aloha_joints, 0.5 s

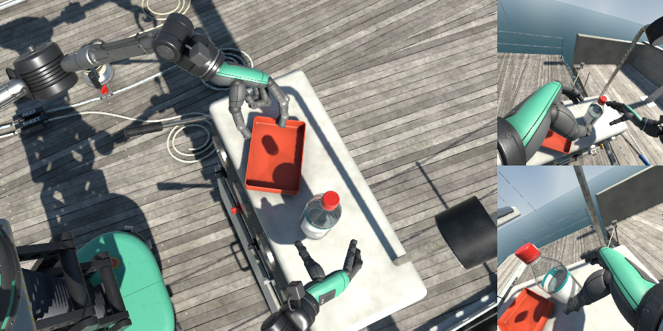R joints 43 38 -32 76 -115 34 -126, 687 -207 144, 36 79 -50, 91 -41 -1, 96, tips 15 -12 123, 21 106 124, 4 106 125, -13 107 122, -28 104 102. L joints 78 25 -46 74 73 -65 53, 636 19 347, -4 -74 -68, -100 3 3, 52, tips 15 -13 124, 23 -80 125, 7 -81 125, -10 -40 66, -21 -39 60. Torso joints 339. Camera 471 -287 1065, 14 32 -94, 91 -41 0
[1.357, 0.439, -0.797, 1.298, 1.270, -1.142, 0.924, 0.54, 0.015, -0.013, 0.124, 0.023, -0.080, 0.125, 0.007, -0.081, 0.125, -0.010, -0.040, 0.066, -0.021, -0.039, 0.060, 0.758, 0.664, -0.565, 1.326, -2.013, 0.589, -2.194, 1.00, 0.015, -0.012, 0.123, 0.021, 0.106, 0.124, 0.004, 0.106, 0.125, -0.013, 0.107, 0.122, -0.028, 0.104, 0.102, 0.339]

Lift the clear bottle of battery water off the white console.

[1.370, 0.450, -0.820, 1.300, 1.287, -1.130, 0.930, 0.55, 0.015, -0.013, 0.124, 0.023, -0.080, 0.125, 0.006, -0.081, 0.125, -0.010, -0.040, 0.067, -0.021, -0.039, 0.060, 0.815, 0.472, -0.615, 1.140, -2.126, 0.514, -2.202, 0.97, 0.015, -0.007, 0.124, 0.021, 0.101, 0.125, 0.004, 0.101, 0.125, -0.013, 0.102, 0.122, -0.028, 0.101, 0.104, 0.338]
